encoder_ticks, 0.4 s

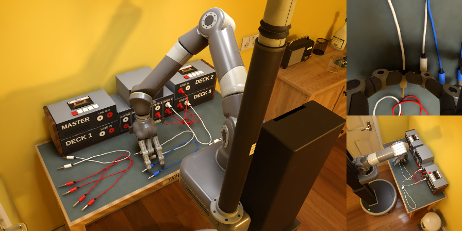R joints 26 55 46 118 -71 48 -126, 473 112 16, -12 1 -99, -99 12 12, 5, tips 0 -16 157, 30 109 169, 0 13 160, -30 112 167. Torso joints 803. Camera -363 570 996, 63 -45 -63, -55 -83 4
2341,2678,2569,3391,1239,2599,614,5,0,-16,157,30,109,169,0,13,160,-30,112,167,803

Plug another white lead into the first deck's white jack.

2340,2646,2601,3376,1292,2618,730,0,0,-7,152,30,95,175,0,-3,151,-30,103,173,804
